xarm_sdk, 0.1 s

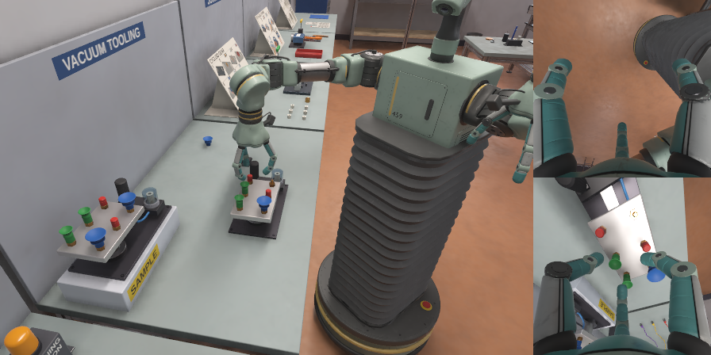R 582 -149 178, 0 0 -100, 21 98 0, 60, tips 0 -38 147, 33 19 146, -33 19 146. L 268 326 346, 0 0 -100, 0 -100 0, 142, tips 0 82 147, 71 -41 147, -71 -41 147. Base. Camera 1018 503 700, -49 -66 -57, -80 60 1
right.set_servo_cartesian([582.3, -148.8, 178.1, 179.9, 0.1, 168.1])
right.set_gripper_position(361)
right.move_thumb(0.0, -38.0, 146.8)
right.move_index(32.9, 18.9, 146.2)
right.move_middle(-33.3, 19.3, 146.1)
left.set_servo_cartesian([267.7, 325.9, 345.6, 179.9, 0.1, 0.0])
left.set_gripper_position(850)
left.move_thumb(0.0, 82.0, 146.6)
left.move_index(71.1, -41.1, 146.5)
left.move_middle(-71.1, -41.0, 146.5)
base.move(0.0, 0.0, 0.0)

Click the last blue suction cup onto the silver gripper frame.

right.set_servo_cartesian([566.7, -216.6, 164.8, 180.1, -0.2, 168.2])
right.move_index(33.0, 18.9, 146.1)
right.move_middle(-33.5, 19.3, 146.1)
left.set_servo_cartesian([267.7, 326.1, 345.6, 179.9, 0.2, 0.0])
base.move(-0.2, 0.0, 0.0)
